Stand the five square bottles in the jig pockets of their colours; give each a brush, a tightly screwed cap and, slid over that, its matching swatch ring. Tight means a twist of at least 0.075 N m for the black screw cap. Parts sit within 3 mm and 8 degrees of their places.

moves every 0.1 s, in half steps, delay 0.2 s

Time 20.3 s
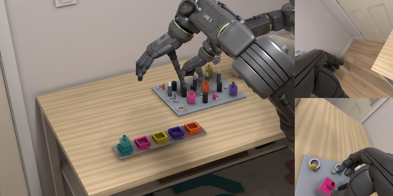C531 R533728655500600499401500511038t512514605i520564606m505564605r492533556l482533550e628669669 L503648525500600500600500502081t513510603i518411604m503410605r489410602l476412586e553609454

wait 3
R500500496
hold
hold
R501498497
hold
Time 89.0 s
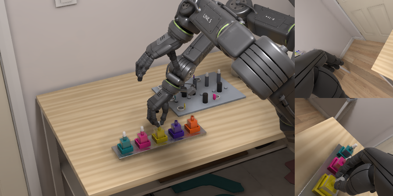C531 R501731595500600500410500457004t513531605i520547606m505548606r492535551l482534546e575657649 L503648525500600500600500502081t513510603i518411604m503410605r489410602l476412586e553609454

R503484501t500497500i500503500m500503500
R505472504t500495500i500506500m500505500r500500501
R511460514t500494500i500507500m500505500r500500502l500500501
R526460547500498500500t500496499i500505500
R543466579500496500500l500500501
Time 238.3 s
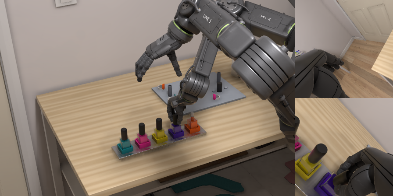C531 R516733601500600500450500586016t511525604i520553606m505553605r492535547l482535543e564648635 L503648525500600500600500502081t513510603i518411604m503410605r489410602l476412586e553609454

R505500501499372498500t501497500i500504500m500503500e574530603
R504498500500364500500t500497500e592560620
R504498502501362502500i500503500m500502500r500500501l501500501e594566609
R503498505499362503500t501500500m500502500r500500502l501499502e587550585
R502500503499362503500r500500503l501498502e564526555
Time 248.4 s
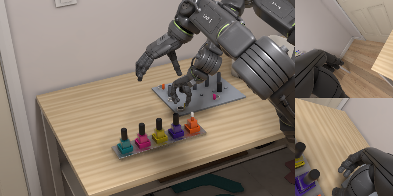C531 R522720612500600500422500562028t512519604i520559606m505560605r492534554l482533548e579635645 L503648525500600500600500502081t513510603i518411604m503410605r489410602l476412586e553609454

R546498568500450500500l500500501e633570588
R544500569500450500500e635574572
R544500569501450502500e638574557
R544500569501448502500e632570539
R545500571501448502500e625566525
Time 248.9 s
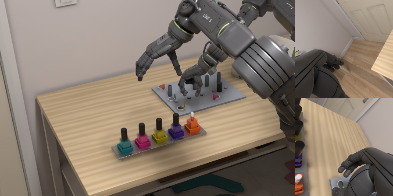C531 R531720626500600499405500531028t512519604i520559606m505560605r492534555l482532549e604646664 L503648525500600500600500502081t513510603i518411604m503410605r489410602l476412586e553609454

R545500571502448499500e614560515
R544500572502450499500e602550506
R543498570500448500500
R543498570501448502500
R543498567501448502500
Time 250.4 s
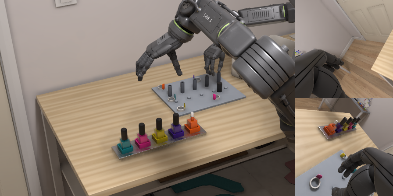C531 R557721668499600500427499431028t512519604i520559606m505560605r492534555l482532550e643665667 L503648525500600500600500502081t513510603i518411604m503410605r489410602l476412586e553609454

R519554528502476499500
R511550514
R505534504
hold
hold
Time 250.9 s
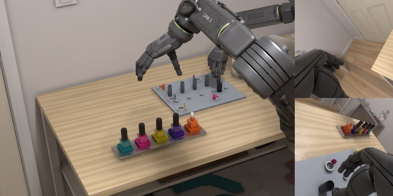C531 R562730676500600499443499418028t512519604i520559606m505560605r492534555l482532550e638665668 L503648525500600500600500502081t513510603i518411604m503410605r489410602l476412586e553609454

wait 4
R501498497
R500498496
hold
hold
hold
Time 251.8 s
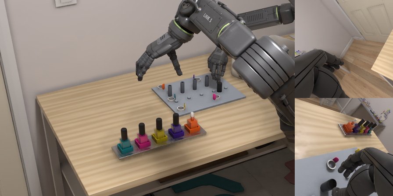C531 R562731675500600500443500418028t512519604i520559606m505560605r492534555l482532550e637665669 L503648525500600500600500502081t513510603i518411604m503410605r489410602l476412586e553609454

R502510499
R503524498
R503536498
R503540498
R502534499
R501526497t500502500i500496499m500498500
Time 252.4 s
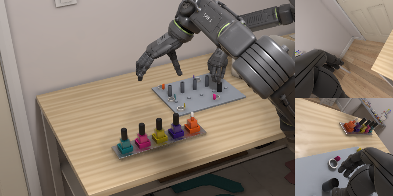C531 R562735675500600500443500418028t512519604i520559606m505560605r492534555l482532550e636665669 L503648525500600500600500502081t513510603i518411604m503410605r489410602l476412586e553609454

R501516497t500505500i500494499m500496500
Ri500494500
Rt500504500m500496500
Rt500504500i500496500m500496500
Ri499494500m500496500
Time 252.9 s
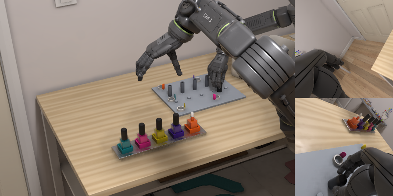C531 R562740675500600500443500418021t513523604i520554605m505557605r492534555l482532550e635666669 L503648525500600500600500502081t513510603i518411604m503410605r489410602l476412586e553609454

Rt500499500i499499500m500496500
Rt500502500i499499500m501500500
Rt501507498i499497498m500499499
R502488499t502513497i499495498m500498499r500500497l500500498
R501468497t501510498l501500498
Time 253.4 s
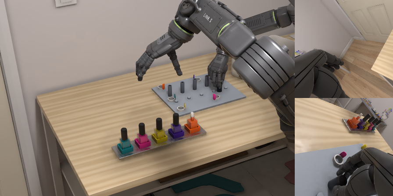C531 R562740675500600500443500418017t512522605i520552606m505553605r492534555l482532550e635666669 L503648525500600500600500502081t513510603i518411604m503410605r489410602l476412586e553609454

R501434497t501509498m500497499
R501400497m500496499r500500498l501501498
R494390483500492500500r500500498l500500498
R482404455500480500500t501510497i499494498m500495498r500500498
R470432427500466500500t501511497r499500498l500500498
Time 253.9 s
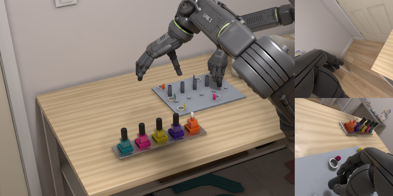C531 R562732675500600500443500418015t512525605i520552605m505554605r492534552l483533547e638665669 L503648525500600500600500502081t513510603i518411604m503410605r489410602l476412586e553609454

R460456407500456500500t501512496i499493498r499500498
R454472397500452500500r500500498l500501498
R453484393500450500500r500501498e427478502
R453488393500450500500m499495498
R455490392500450500500
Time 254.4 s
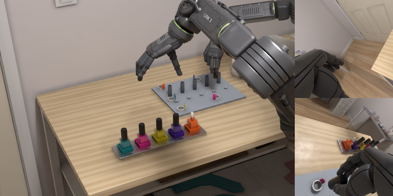C531 R556718662500600500462500407015t513526604i520552605m506553605r492534549l482533545e633663669 L503648525500600500600500502081t513510603i518411604m503410605r489410602l476412586e553609454

R455490392497450499500
R455492394497450499500
R455490394498450501500e397486481
R455492394500450500500e396486474
R453492393500450500500e393484467
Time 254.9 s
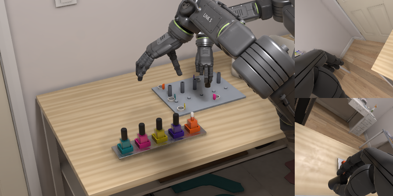C531 R546716641500600500496500400014t512526604i520552605m505553605r492535548l482534544e616659669 L503648525500600500600500502081t513510603i518411604m503410605r489410602l476412586e553609454

R455496392500450500500e391486459
R456502393498450501500e386480447
R457510398498452501500t500511497r500501499l500501499e392484442
R463518415498460501500
R475526440501472502500
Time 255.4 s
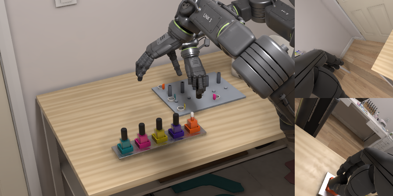C531 R536715620501600500532500405014t512526604i520552605m505553605r492535548l482534544e594656662 L503648525500600500600500502081t513510603i518411604m503410605r489410602l476412586e553609454

R488524465
R496516486499494503500
R501506495498498501500t501507498i500496499m500496498
R502502499
hold
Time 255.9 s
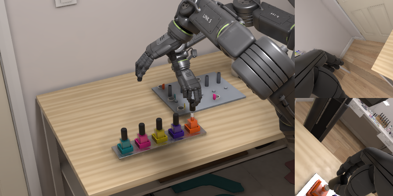C531 R531720608500600500549500413014t512525604i520551605m505553605r492536547l482535543e582656655 L503648525500600500600500502081t513510603i518411604m503410605r489410602l476412586e553609454

hold
hold
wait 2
R504498502
hold
hold
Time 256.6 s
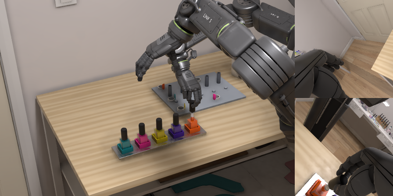C531 R531720608500600500549499413015t512525604i521551605m505553604r492536547l482535543e582656655 L503648525500600500600500502081t513510603i518411604m503410605r489410602l476412586e553609454

hold
R502504499
R502510499
R502516499
R503520501
R503524501
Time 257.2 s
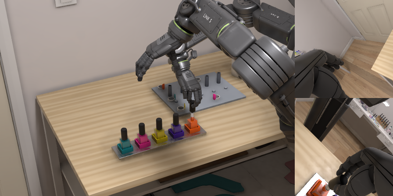C531 R531721608500600500549499413015t512525604i521551605m505553604r492536547l482535543e582657655 L503648525500600500600500502081t513510603i518411604m503410605r489410602l476412586e553609454

R503526501
R502524499
R502520499
hold
R500508500e495498496
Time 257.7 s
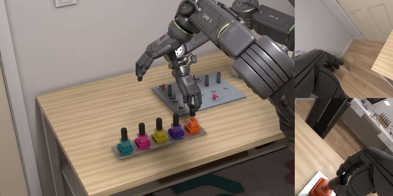C531 R531725609500600500549499413015t512525604i521551605m505553604r492536547l482535543e581659655 L503648525500600500600500502081t513510603i518411604m503410605r489410602l476412586e553609454

hold
hold
hold
Rt501509498i499496499
Rt501511497i499495498
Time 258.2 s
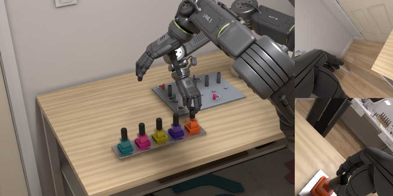C531 R531727608500600500549500413015t512525604i521551605m505553604r492536547l482535543e580660654 L503648525500600500600500502081t513510603i518411604m503410605r489410602l476412586e553609454

Rt501512497i499494498m500495499
R503500498500524500500t502514496i498493498m500494498
R503500498500568500500
R503500498501610502500e572486545
R504502500500636500500
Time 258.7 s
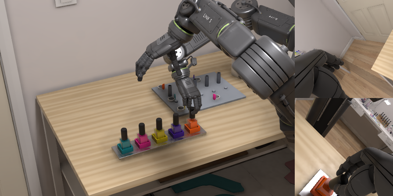C531 R530727608500600500547500412014t512526604i521551605m505553605r492536547l482535543e581660655 L503648525500600500600500502081t513510603i518411604m503410605r489410602l476412586e553609454

R503500498500642500500
R501502497498638501500
R500502496499628503500
R501500497498610504500e512412486
R504500495497590502500e502432485
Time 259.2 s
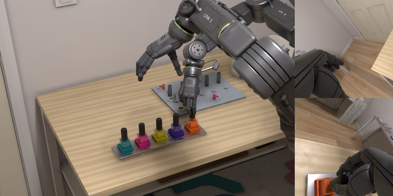C531 R531728608501600502465502406014t512526604i520551605m504553604r492536547l482535543e596654662 L504648525500600500600500502081t513510603i518411604m503410605r489410602l476412586e553609454

R504500495496578500500e510488501
R503502493496576500500e519548519
R501502497500596500500
R498500501502622503500
R495500503503642505500
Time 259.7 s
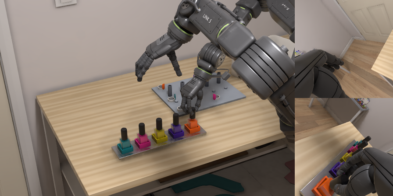C531 R531728607502600500415501447013t511526604i520550605m504553604r492536547l482535543e599646662 L503648525500600500600500502081t513510603i518411604m503410605r489410602l476412586e553609454

R494500501501642506500t502510497i499495499m500495499e422536468
R496498500501606506500t501504499i500498499m500498499
R500496500500552504500t500499500i500501500m500501500
R503498501501480502500t500499500
R504500502500420500500t500498500i500502500m500502500e554488523
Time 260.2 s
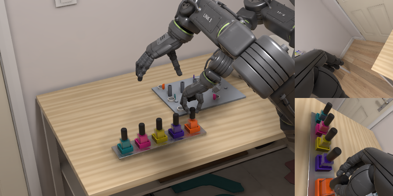C531 R530728607501600499404501529014t511525604i520550605m504553605r492536547l482535543e591657661 L503648525500600500600500502081t513510603i518411604m503410605r489410602l476412586e553609454

R505502504500380500500t501498500i500503500m500502500
R505502504500366500500t500497500i500503500m500503500e564476524
R504498502499374503500m500502500
R499496503498388504500t500499500m500501500e511464498
R495494503498400504500m500499500
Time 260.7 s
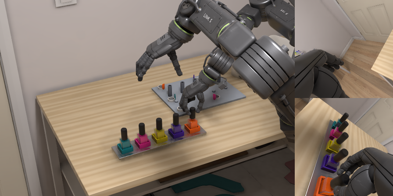C531 R531729608502600500401502484020t511522604i520554605m504557604r492536547l482535543e599654664 L503648525500600500600500502081t513510603i518411604m503410605r489410602l476412586e553609454

R493496504498402504500m500498500
R494496501498398504500
R499498498497388502500
R501498497496374500500e451564485
R502498496496364500500
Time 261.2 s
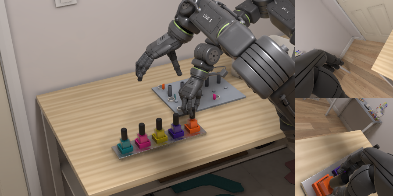C531 R530729609501600502438502422022t511521604i520555605m504556605r492536547l482535543e599653664 L503648525500600500600500502081t513510603i518411604m503410605r489410602l476412586e553609454

R500498496496358500500e411532453
R500498496496374500500
R500498496497414499500
R502500496498454501500t502505500i500495500m501497501r500498508l500498507
R503502498
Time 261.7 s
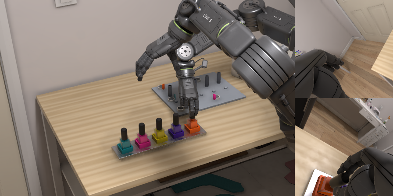C531 R530729608500600500523500403022t511521604i520555605m504556605r492536547l482535543e586663658 L503648525500600500600500502081t513510603i518411604m503410605r489410602l476412586e553609454

Rt502505500i500495500m501496500r500499507
Rt501499500i500499500m500495500
Rm500495500
Rm500495500
Rt501506499i499496499m500499499
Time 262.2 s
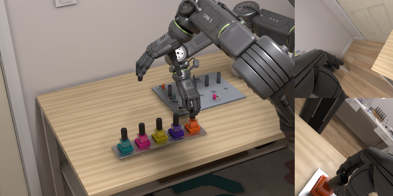C531 R530729608500600499542499409016t512523605i521552606m505552605r492534555l482533550e582664656 L503648525500600500600500502081t513510603i518411604m503410605r489410602l476412586e553609454

Rt501512497i499493498m500499498r500500498l501501499
R503500501500504500500t501510498i499495499m500500499l501500498
R503500501502538499500t501510498i499494498m500498499r500500497
R503500501502582499500t501510498i499493498m500496499l501500498e553490533
R501500502500620500500i499492497m500496498r500500498l501500498
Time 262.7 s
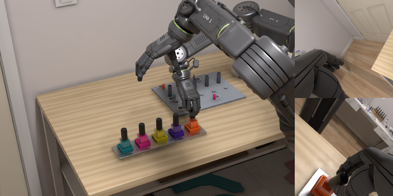C531 R530729608500600499541499409014t512524604i520552606m505550605r492534554l482533549e582664656 L503648525500600500600500502081t513510603i518411604m503410605r489410602l476412586e553609454

R504500502501640502500t503512497m499495498r500500498e585468544
R504500502498634501500t504513496i498491497m499494497r500500498l500500498
R503500501497620502500t505515495r500500498l500500498e550442517
R502500499497606502500r500500498e527434502
R503500498498598501500i497490497r500500498l500501498e519446500
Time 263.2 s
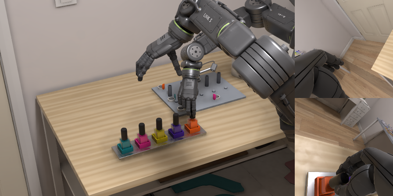C531 R530729609501600502470502405013t510525604i521551605m505550605r492534551l483533546e596659663 L503648525500600500600500502081t513510603i518411604m503410605r489410602l476412586e553609454

R505500497498594501500t504513496
R507500496497594502500
R503500498499602503500r499501499l500501499
R502500499499620503500
R498500501500638504500
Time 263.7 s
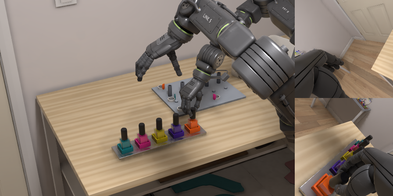C531 R530729608501600501416502446012t511526604i520552606m505549604r492534548l482534544e600652664 L503648525500600500600500502081t513510603i518411604m503410605r489410602l476412586e553609454

R500500500500648504500e418532465
R500498500500626504500t502507498i499494498m500497499e408504453
R500496500502582503500t500501500i500499500m499500500e431486463
R500498500503516501500t500499500i500501500m500501500e477480486
R503500501503446501500t500499500i500502500m500502500
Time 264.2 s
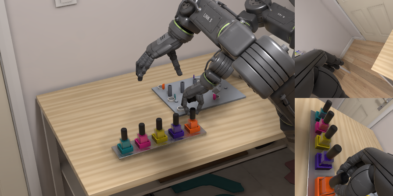C531 R531730608501600499405501531013t511526604i520552606m505549604r491535548l482535543e592660661 L503648525500600500600500502081t513510603i518411604m503410605r489410602l476412586e553609454

R503500501502394499500t501498500i500503500m500503500e569478533
R504502502500364500500t501498500i500503500m500503500e579488534
R504500502498364501500t500496500i500504500m500504500e564480524
R500498500497380502500t500498500m500503500
R498496501498396504500e503456493
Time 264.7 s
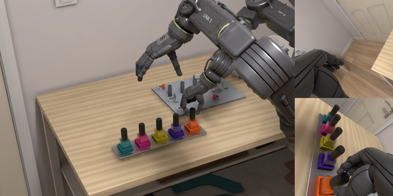C531 R531730608502600501400502501019t511523604i520555606m504553605r491535548l482535543e596656663 L503648525500600500600500502081t513510603i518411604m503410605r489410602l476412586e553609454

R496496500498408504500t500501500e490472492
R494496501498410504500
R496496500498408504500r500500501l500500501
R499498498497402502500t501500500i500501499m501501500
R502498496497386502500i500500499m501502500r500499505l500499504e460558489
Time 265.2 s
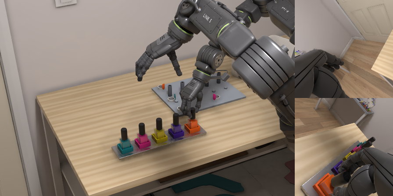C531 R530730609501600501426502433023t511521604i520558606m504556605r491535548l482535543e599651663 L503648525500600500600500502081t513510603i518411604m503410605r489410602l476412586e553609454

R502500496498370501500r500499504l500499503
R501498495496358500500t501499500
R501498495497360499500r500500502l501499503e408530448
R501498495497396499500l501499503
Rt501502500i500498500m500498500r500500503l501499503
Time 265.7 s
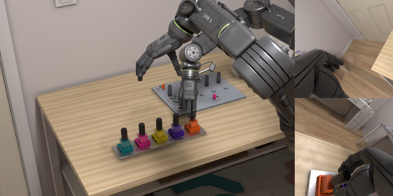C531 R530731609500600501497501400024t512521604i520558605m505558605r491534552l482534547e591662661 L503648525500600500600500502081t513510603i518411604m503410605r489410602l476412586e553610454

R503502498500476500500t501504500i500496500m500496500
Ri500496500l500500501
R503502501t500504500i500496500m500496500
Rt500503500i500496500m500496500
Rt500503500i500495500
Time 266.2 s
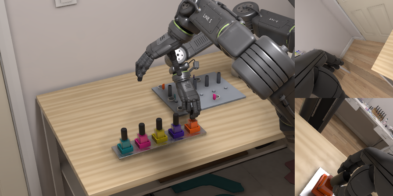C531 R530731608500600499541499409019t513524604i520555605m505555605r491533555l482532550e582664656 L503648525500600500600500502081t513510603i518411604m503410605r489410602l476412586e553609454

Rt500501500i500499500m500501500
Rt501507498i499498499m500498499r500500499l500500499
Rt501513496i499495498m500496498r500500497l501500498
R503500501500524500500
R503500501500568500500i499493498m500494498l501500498e545494529
R503500501500610500500r500500498l501500498
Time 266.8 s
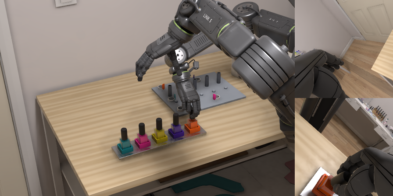C531 R530731608500600500541500409015t513526604i520553605m505553605r491534554l482533549e582664656 L503648525500600500600500502081t513510603i518411604m503410605r489410602l476412586e553609454

R504500502501636502500t502512496r500500498e584472545
R503500501499636503500t502513496i498493498m499493498r500500498l500500498
R503500501498624501500r500500498l500500498e555444521
R502500499497608502500r500500498
R503500501497598502500r500501498l500501498e514436496
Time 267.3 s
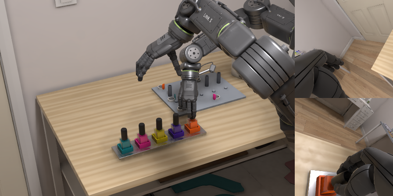C531 R530731609500600502475502403014t512527604i520553605m505552605r492533551l483533546e595661663 L503648525500600500600500502081t513510603i518411604m503410605r489410602l476412586e553609454

R503500498498590501500e512468500
R505500497498586501500
R503500498498586501500
R501502502499602503500r500501499l500501499
R499500503502622503500e476556496
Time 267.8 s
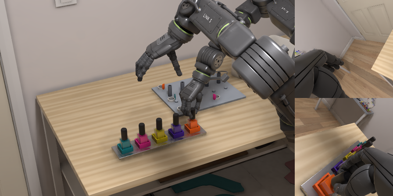C531 R531731608501600501419501441013t513526604i520553605m504552605r492534549l482533544e600652664 L503648525500600500600500502081t513510603i518411604m503410605r489410602l476412586e553609454

R498500501502640503500
R500500500502644503500t501511497i499493498m500495498e413524461
R500498500500614504500t500505499i500497499m500498499e416500458 Le498502501
R500496500502566503500t500499500i500501500m500501500
R501498502504492502500e496476498
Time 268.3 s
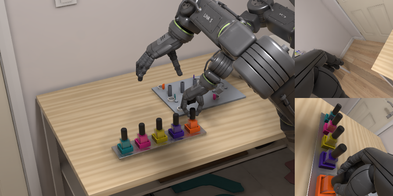C531 R531731608502600499402502519014t513526604i520553605m504552605r492535548l482534543e595661663 L503648525500600500600500502081t513510603i518411604m503410605r489410602l476412586e553609454

R501500502503428501500t500499500i500502500m500502500
R503500501500382500500t500499500i500503500m500503500
R504502502500362500500t500497500i500504500m500503500e576482533
R503500501498368501500
R500498500498384504500t500499500i500501500
